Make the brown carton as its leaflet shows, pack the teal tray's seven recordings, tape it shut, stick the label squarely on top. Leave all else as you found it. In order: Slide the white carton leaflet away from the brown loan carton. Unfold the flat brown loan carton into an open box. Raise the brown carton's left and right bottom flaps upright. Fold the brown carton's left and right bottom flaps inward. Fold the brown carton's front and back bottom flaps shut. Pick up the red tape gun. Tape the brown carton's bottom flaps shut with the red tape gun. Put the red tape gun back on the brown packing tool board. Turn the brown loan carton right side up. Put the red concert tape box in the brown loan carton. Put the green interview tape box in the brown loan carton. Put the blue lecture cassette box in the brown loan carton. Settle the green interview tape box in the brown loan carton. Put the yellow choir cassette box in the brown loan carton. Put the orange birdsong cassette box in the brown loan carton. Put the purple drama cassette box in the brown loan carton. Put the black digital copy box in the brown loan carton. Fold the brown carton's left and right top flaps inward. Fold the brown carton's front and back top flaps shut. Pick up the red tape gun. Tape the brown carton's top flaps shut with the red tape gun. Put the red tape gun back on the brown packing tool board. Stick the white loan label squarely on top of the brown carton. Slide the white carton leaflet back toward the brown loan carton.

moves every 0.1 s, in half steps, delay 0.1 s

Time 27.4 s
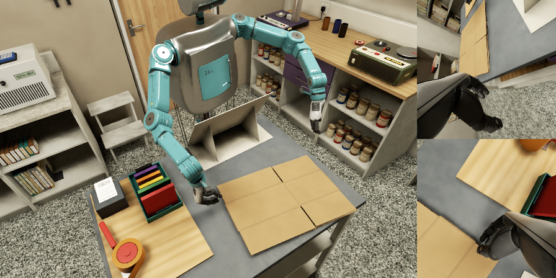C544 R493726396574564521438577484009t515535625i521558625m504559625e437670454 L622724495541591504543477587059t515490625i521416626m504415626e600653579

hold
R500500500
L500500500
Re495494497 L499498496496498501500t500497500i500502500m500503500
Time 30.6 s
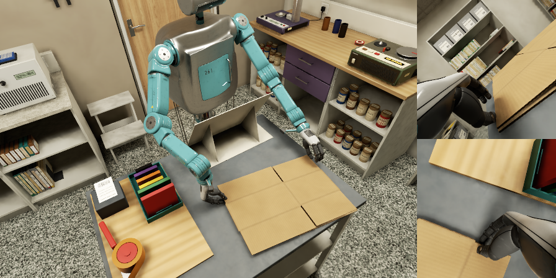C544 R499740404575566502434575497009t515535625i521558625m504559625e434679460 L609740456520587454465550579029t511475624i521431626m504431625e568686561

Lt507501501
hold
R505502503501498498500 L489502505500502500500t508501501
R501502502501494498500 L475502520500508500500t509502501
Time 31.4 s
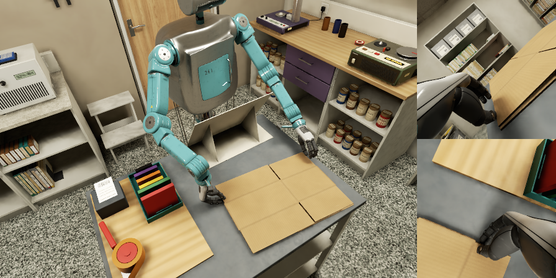C544 R497740405575566508434575493009t515535625i521558625m504558625e434679460 L603739463518586453471550582027t513473624i521431626m504431625e571691571

R497502503499490498500 L456506534501512502500t510505501
R497502503499490498500m500500501 L457508536501514502500t511505501
R497502503501488498500 L455508537499514502500t511505500
R497502503502488499500 L454508535499514504500t511505500
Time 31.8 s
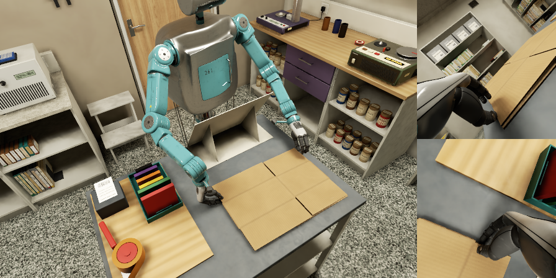C544 R495740405574566513435575488009t515535625i521558625m504558625e432678460 L596739470514586452479550584028t513475624i521431626m504431625e573693582

R499502504502490499500 L454508535501512504500t511505500
R499502504499490498500 L454508535501512502500t511504501
R500502506499490498500 L454508535499512502500t511503501
R500504506502488499500 L454508535499514504500
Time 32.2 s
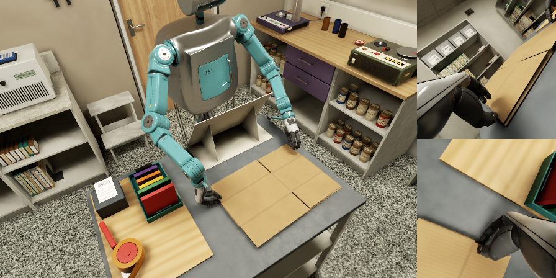C544 R493740405573566518436575483009t515535625i521558625m504559626e432677459 L588739478510587451486550585030t515477624i521431626m504431625e575693591

R501502504502490499500 L468504533499510504500
R500500500 L496494528
R498496499m500499500 L529482520505500496500t509508500i500494500m500494500
R492494494 L558466512514498485500t504513500i500488500m500488500
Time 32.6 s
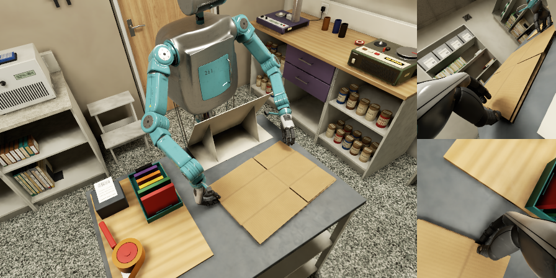C544 R492740405572566523437575480009t515535625i521558625m504559626e432677459 L585738484506587451490550586033t523479625i521430626m504431625e578692598

R489492493m500500499 L577456506524498476500t494512500i500486500m500486500
R489494493 L585452506532500469500t491506500e568422475
R491494490 L586454507538504468500t492501500
R491492490 L583456512543510470500
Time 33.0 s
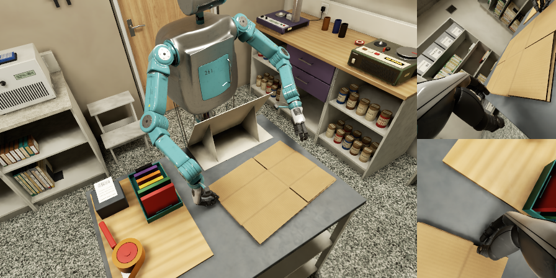C544 R490738404572566523437575480009t515535625i521558625m504558625e431676458 L602729486523591467498534594059t518491625i521416626m504416625e589681596

R496492487500502500500 L574468517546516473500
R501490483499504498500 L562482519546524478500
R508488479 L548500519543530485500
R512488478501504498500 L534514517539538492500
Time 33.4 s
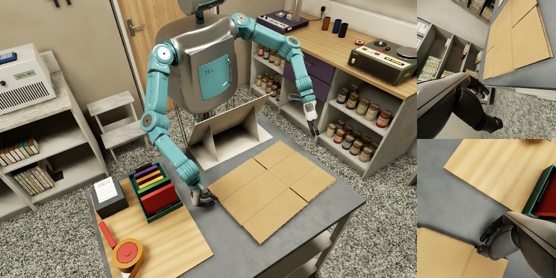C544 R490736401573565521438576481009t515535625i521558625m504558625e432675457 L617724491538592492514503599060t516491625i521416626m504416625e598664589

R516488476502504499500 L521524513534544496500
R516490476500506500500 L509530510529548500500
R514492483 L500526506521540502500
R506496492 L499514502509522502500
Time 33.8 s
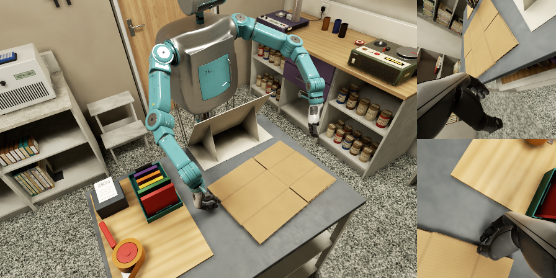C544 R493734396574564520438576484009t515535625i521558625m504558625e439671455 L621729494540592502543480588060t516491625i521416626m504416625e599658580

hold
L500500500500500500500
hold
hold
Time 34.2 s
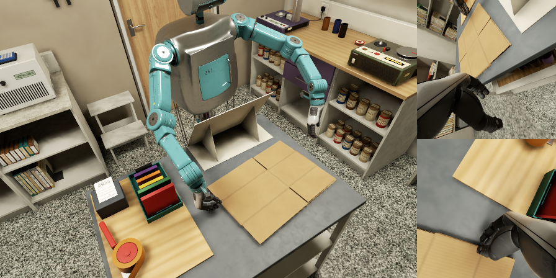C544 R493734395574565519438576484009t515535625i521558625m504558625e440671455 L621730494539592501548478585060t516491625i521416626m504416625e598659578

Lt515492500i501490499m500496501
Lt541471494i502472493m500484501
Lt553447478i504454481m500460496
Lt537432461i504460480m500446484
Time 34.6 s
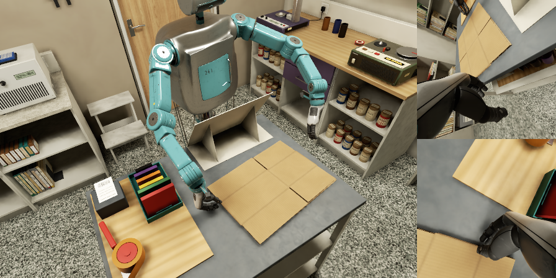C544 R493734395574565519438576484009t515535625i521558625m504558625e440671455 L621730494540592502548478585059t546474623i522396622m504404627e598659578

Lt498431454i503474483m500456481
Lt483454468m500477485
Lt485479485i501492492m500490491
Lt493493495m500493493
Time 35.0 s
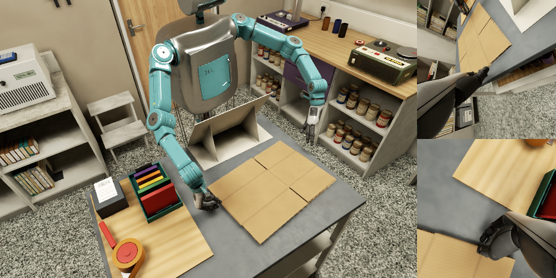C544 R493734395574565519438576484009t515535625i521558625m504558625e440671455 L621730494540592502548478585026t561399575i526361602m504353608e598659578

Lt497498500
Re492490494
Re486482489
Re486478488
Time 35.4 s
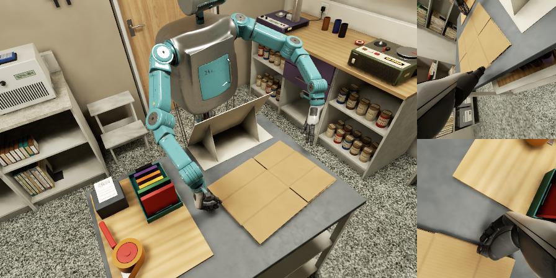C544 R493734395574565519437576483009t515535625i521558625m504558625e440670454 L621730494539592502548478585028t556396574i526357597m504347603e598659578

Re490476488
Re492476488
Re493476490
Re495476489 L498500501
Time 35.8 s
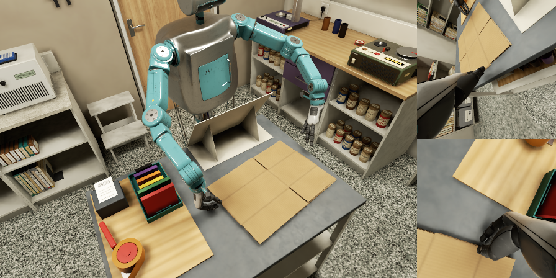C544 R493734395574565519437576484009t515535625i521558625m504558625e437665452 L621730494540592502548478585029t556396574i526357597m504347603e598659578

Re497476490
Re499476490
R500500500e502476491
Re502476491
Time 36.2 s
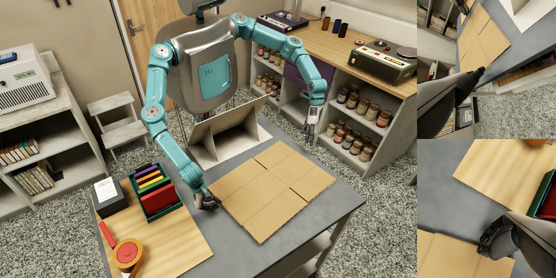C544 R493734395574565519438576484009t515535625i521558625m504558625e437660450 L621730494540592502548478585029t556396574i526357597m504347603e598659578

Re504476493
Re504478493
hold
hold
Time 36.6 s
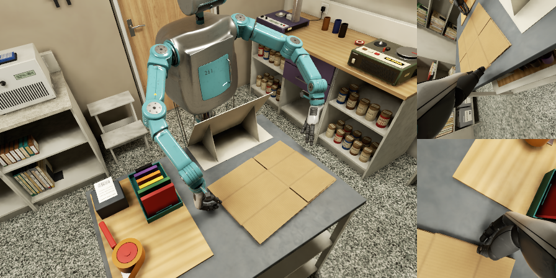C544 R493734395574565519438576484009t515535625i521558625m504558625e437656448 L621730494539592502548478585029t556396574i526357597m504347603e598659578

hold
R504518501500498500500 L483530499500498500500
R511538503500496500500 L468558497500496500500
R511546503 L470564497
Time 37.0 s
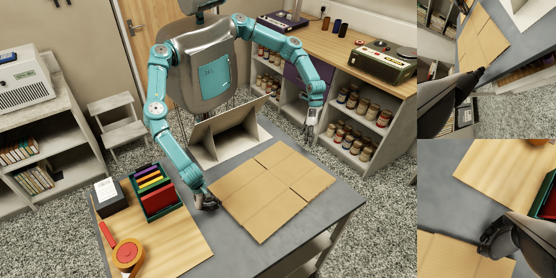C544 R494736395574565520438576483009t515535625i521558625m504558625e438656448 L619734494539592502547478585029t556396574i526357597m504347603e598660578

R504538501 L486546496
R500522500 L493526498
hold
Rm500509504
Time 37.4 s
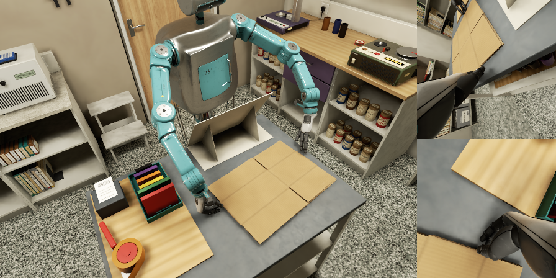C544 R494741395574565520438576482005t515535625i521558625m504551622e445661450 L615742494540592502546478586029t556396574i526357597m504347603e595665576

Rm500511505
Ri500501500m500512505
R508508506m500514506 L499504496
R516506510m500515506 L493510492
R521506515m500516506 L486514488
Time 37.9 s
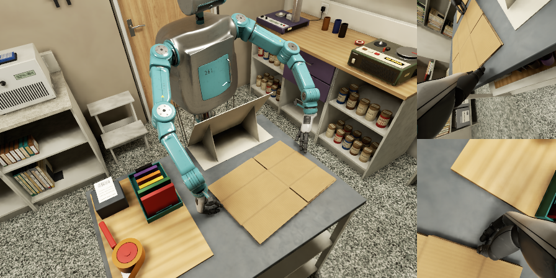C544 R494741396573565520437576483005t515535625i521558625m505552623e445661450 L615742493540592502546478586029t556396574i526357597m504347603e595665575

R522506516m499516505 L483512486
R520506519m499515505 L486508488
R520506519m499514504 Li501500500
R525500522m499513504 Lm502499499
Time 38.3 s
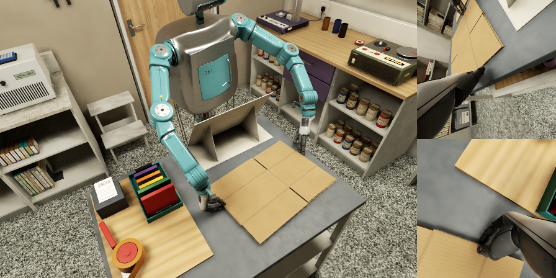C544 R497740397573565520437576482008t515535625i521559625m505558625e443659449 L613744491539592502546478586028t556396574i525357598m503347603e593666574

R530492524e493486496 Li503499498
R533482526m498508503
R532472524m498502502 Li505497496m504497497
R532462522m499494500 Li505497497
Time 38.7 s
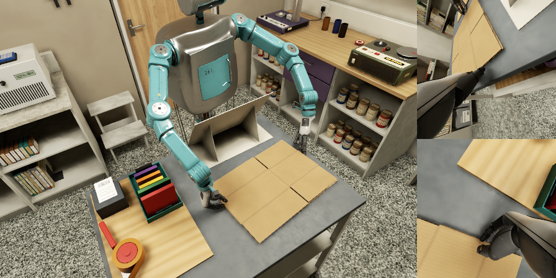C544 R500737400573566520437575482016t515535625i521559625m504572629e441656448 L613744491539592502545479587026t556396574i524360600m502349605e594666574

R532454522m499486498 Li506497497m505497497
R531444520m500480496 Li507496496m505497496
R531440520m500476495 Li507495494m505496495
R540434523t500498499i500502500m500472493 Li508494493m506495493
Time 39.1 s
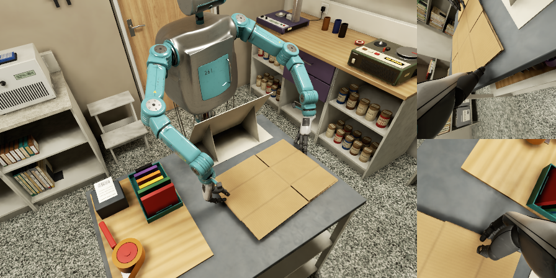C544 R502729402572567519436574481021t515535625i521559625m504583631e437651447 L614744492539592502544480587025t556396574i524361601m502350606e594666574

R555430536t500498500m500469491 Lm506494492
R568428546t500496500i500504500m500473490e506464494 Li509492490m506493491
R579434553m501481492e517466495 Li509491489m507493490
R578444552t500495500i500505500m500499500 Li510490488m507493489
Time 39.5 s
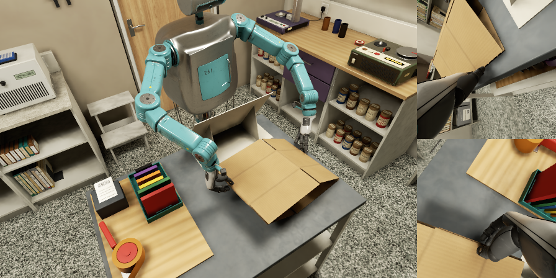C544 R508714406572566519436575481009t515533625i521561625m504552620e435644445 L614743492539592502544480588024t556396574i524361602m503351607e594666574

R574454553t500497500m500505503 Li510490488m506493489
R575464555t500497499i500504500m499511505 Li509491488m506494489
R578472556m499515508 Li509493489m506494489
R576480557501502502500t501499500m499519510 Li508495492m505494489
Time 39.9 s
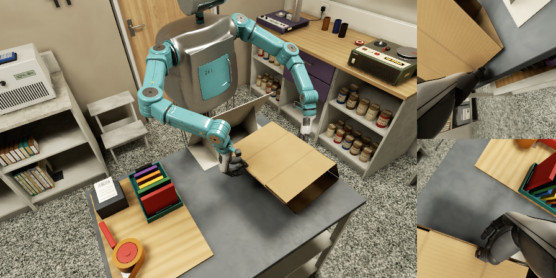C544 R522701415574564520438577482015t515526624i521566625m505546614e440638445 L615744492539592502543479588028t556396574i526357598m505347603e594666575

R576486557500506506500m500519509 L484502490m503497493
R576490557499508511500t500504500m500513504e574482511 L496498514i505497495m501496493
R576494557498508513500m500505502 L510492555i504497495
R573502555496510514500t500506499m500499500 L519484590i503497495m500496495
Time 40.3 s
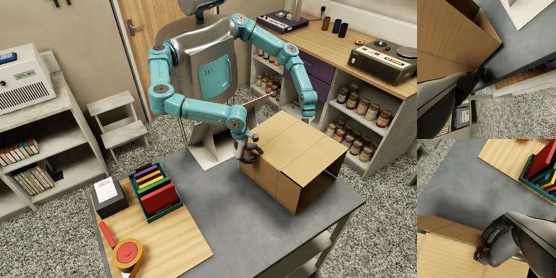C544 R537697426572567518435575484031t515522625i521567625m504568625e451636446 L613744492539592502545479587030t556396574i532354593m509347598e594666575

R571510556496510514500m500498499 L512480603i497500499m496501504
R569520554498510513500t501508499i500497500m500497499 L495476600i494502503m496503507e526468601
R568528551498510513500t502510498i500496499 L476472595i494503504
R563534548498510513500 L468468593m498502504
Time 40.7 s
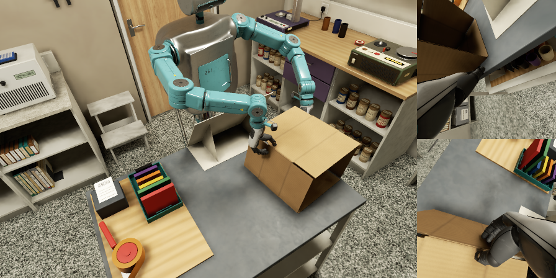C544 R551698436567573512428568487031t514522625i521567625m504570625e469635451 L614740512540592502546478586031t556396574i531355595m506344597e600661594

R559536543497510511500 L463468593i498500500m499502504
R551538539499508511500 L463466591i499500500m499501502
R543534531498508509500 L465462590i499500500m500501501
R532528524500506506500 L473450583
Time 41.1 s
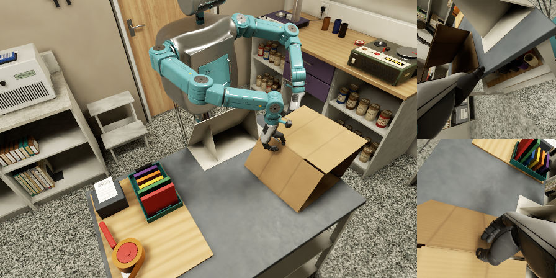C544 R563705445561579507422562491021t515529623i521563624m504568625e486639461 L607733531540592502546478586028t556396574i526359600m504347602e601654615

R524522518499504504500t499495502i500504501 L485432574i500500499
R514516511m500500501 L492438550
L499466523i501496495
R502504499
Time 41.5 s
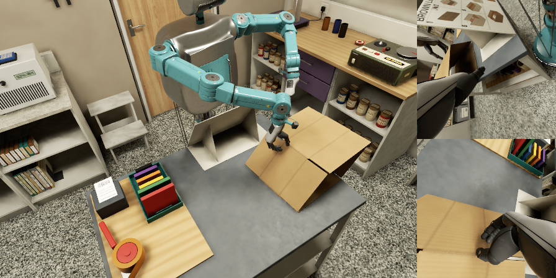C544 R568709449559581505419559493024t515528624i521566625m504566625e494642470 L603721546540592502546478586026t556396574i526362603m504347602e598645631

Rm500502501
Rm500503501
Li500501500
hold
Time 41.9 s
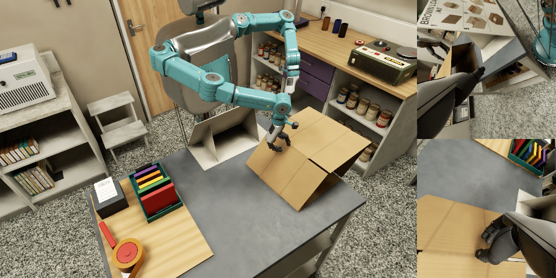C544 R568710449559581505419559493025t515526625i521567625m504566625e494643470 L603720546539592502546478586027t556396574i526359600m504347602e597644631

Rm500504501 Lt503502501i500501501m500500501
Lt519519512i498507506m500506507
Lt521548530i497518514m500520516
Rm500504502 Lt499576544i496525516m500537520
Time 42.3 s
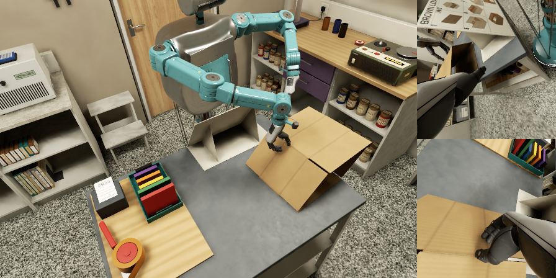C544 R568710449559581505419559493026t515526625i521567625m504566625e494643470 L603720546539592502546478586028t562400577i526365606m504348604e597644631

Lt456589539i497522512m500537515
Rm499504502 Lt446570520m500523507
Lt459541504m500511502
Lt482519497
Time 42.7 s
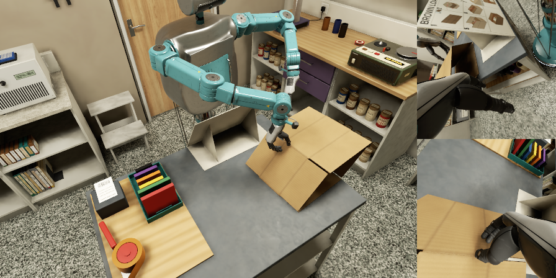C544 R568710449559581505419559493026t515526625i521567625m504567625e494643470 L603720546539592502546478586088t538494626i522392623m504389625e597644631

Lt493508498
Lt493494500i500506501m500507500
Rm500504502 Lt494489501i500511501m500512500
Lt496489501i500513501m500512500
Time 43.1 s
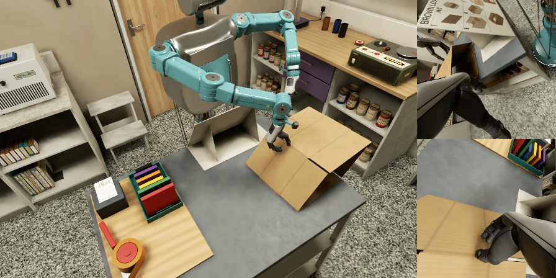C544 R568710449559581505419559493026t515526625i521567625m504567625e494643470 L603720546539592502546478586096t519510624i521396625m504395625e597644631

Rm500505502 Lt499489500i500513500m500512500
Lt500490500i500512500m500512500
Lt500490500i500512500m500512500
Lt500489500i500511500m500512500
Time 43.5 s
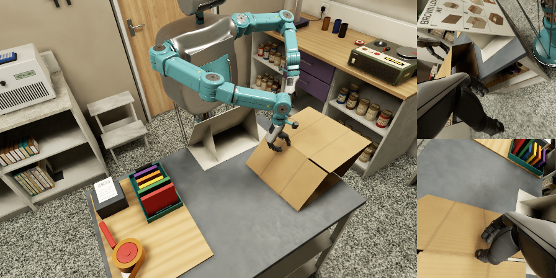C544 R568709449559581505419559493026t515526625i521567625m504567625e494643470 L603720546539592502546478586067t515495625i521413625m504411625e597644631

Lt500491500i500505500m500505500
Rm500505501 Lt500498500i500503500m500505500
Lt500498500
Lt500498500i500503500m500502500
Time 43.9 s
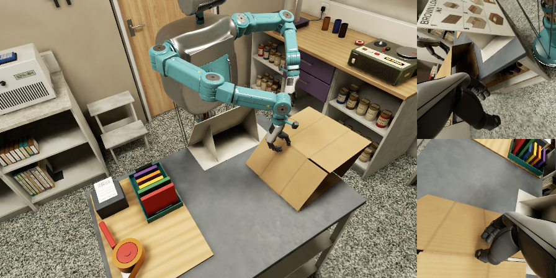C544 R568709449559581505419559493026t515526625i521567625m504567625e494643470 L603720547539592502546478586047t515485625i521422625m505421625e597644631

Lt501489498i500508499m500503499
Rm499504501 Lt500499500i500501500m499500500
Lt500501500i500498500
R493492496499500498500
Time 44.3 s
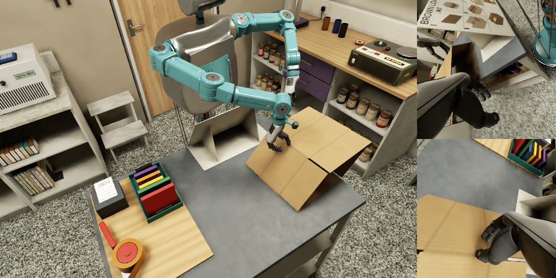C544 R568710449559581505419559493027t515526625i521567625m504568625e494643470 L603720546539592502546478586037t516479624i521428625m504424625e597644631

R479474485501496496500m500503501
R459458468502494491500m500499500
R443450457501492489500m500496499
R432452449503490489500e407468434 L498500501
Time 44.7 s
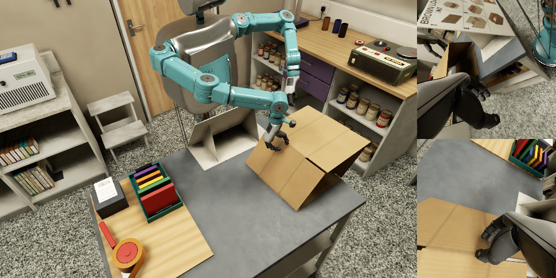C544 R564705446561579506421561492028t515526625i521567625m504571626e487640462 L603720547539592502546478586043t515482624i521424625m504423625e597644631

R427458447502490487500
R423466446502490487500t501503500
R420474443504488486500t501507498i500497499m501498499
R422480442505488488500t500503500i500498500m501498500
